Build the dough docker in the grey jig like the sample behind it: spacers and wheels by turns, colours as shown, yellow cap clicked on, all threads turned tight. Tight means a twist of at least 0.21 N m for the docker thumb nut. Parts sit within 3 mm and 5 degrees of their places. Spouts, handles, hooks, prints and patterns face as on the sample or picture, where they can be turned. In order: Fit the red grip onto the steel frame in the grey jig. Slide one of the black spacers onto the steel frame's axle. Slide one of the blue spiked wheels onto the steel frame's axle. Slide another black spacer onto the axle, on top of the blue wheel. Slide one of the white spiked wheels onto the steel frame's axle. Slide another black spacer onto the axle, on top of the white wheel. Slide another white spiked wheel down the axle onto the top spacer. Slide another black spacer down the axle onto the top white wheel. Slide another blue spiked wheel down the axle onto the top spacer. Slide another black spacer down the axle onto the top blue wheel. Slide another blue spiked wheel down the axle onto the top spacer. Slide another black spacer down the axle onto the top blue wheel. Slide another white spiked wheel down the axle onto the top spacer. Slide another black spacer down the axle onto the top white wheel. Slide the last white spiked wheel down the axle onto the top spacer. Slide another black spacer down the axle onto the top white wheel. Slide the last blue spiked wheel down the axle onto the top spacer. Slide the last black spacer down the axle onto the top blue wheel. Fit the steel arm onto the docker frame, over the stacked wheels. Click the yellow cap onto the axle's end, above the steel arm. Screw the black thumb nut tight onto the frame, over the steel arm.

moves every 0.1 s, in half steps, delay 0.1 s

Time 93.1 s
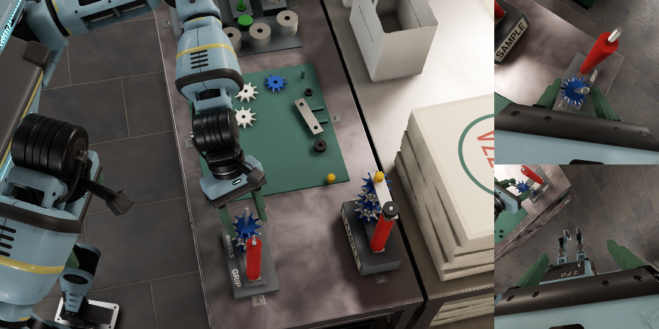C559 R447733366501600501479501402110e420716303 L506808402527584453413500451068e474741500

hold
L495496509
L485488526
L472484550
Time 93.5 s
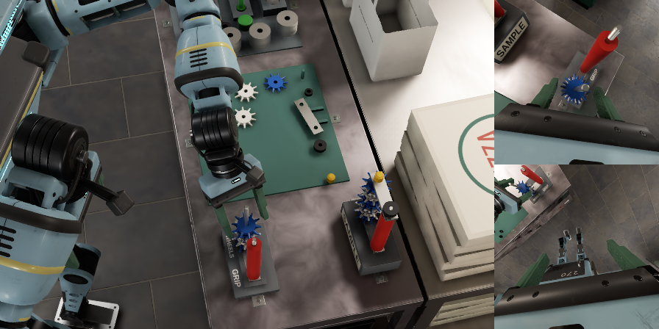C559 R447733365501600501479501402110e420716303 L505807404527584453413500451068e473740503

L460486571
L458496586
L465508593e455506590
L474520596e449514591
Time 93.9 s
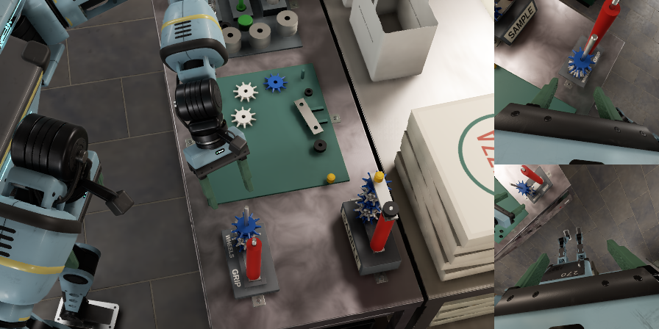C559 R447733366501600501479501402110e420716303 L497806422527584453413500451068e466740520

L478524597e443524590
L478528597e436524586
L480526597
L479526595
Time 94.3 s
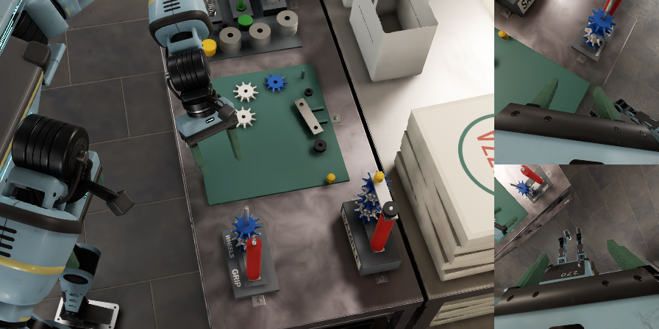C559 R447733366501600501479501402110e420716303 L493811443527584453413500451068e452745539

L479528595
L479528595
L479526595
L479528595
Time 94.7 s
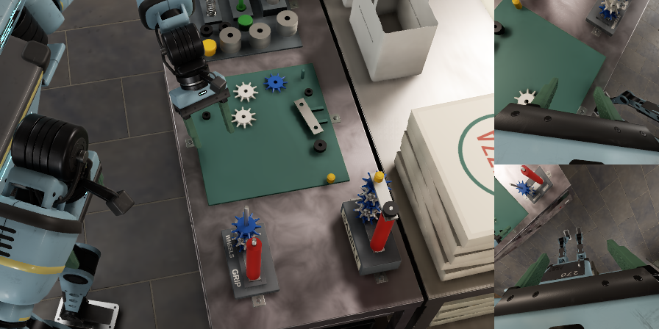C559 R447733366501600501479501402110e420716303 L489817461527584453413500451068e438752550

L481528595
L484528581
L489524558
L494516531
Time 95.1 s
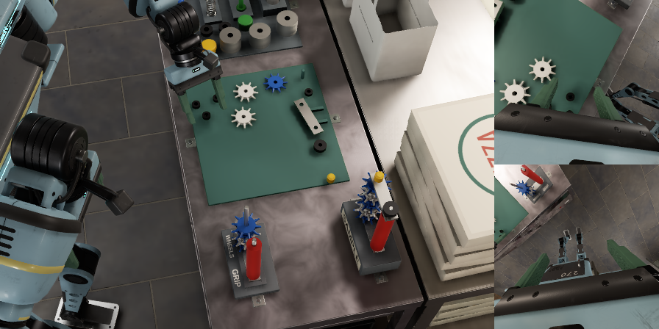C559 R446733366501600501479501402110e420716303 L485823480527584453413501450068e416760559

L499508512
hold
hold
hold
L500512500498500500461
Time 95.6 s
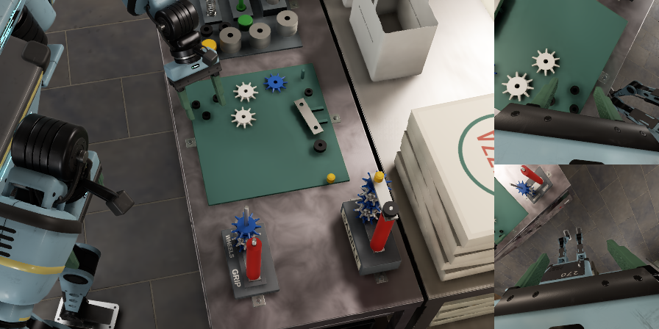C559 R447733366501600501479501402110e420716303 L485824482527584453413500450068e415760559

L502526500
L502528500
L500520500
L500510502
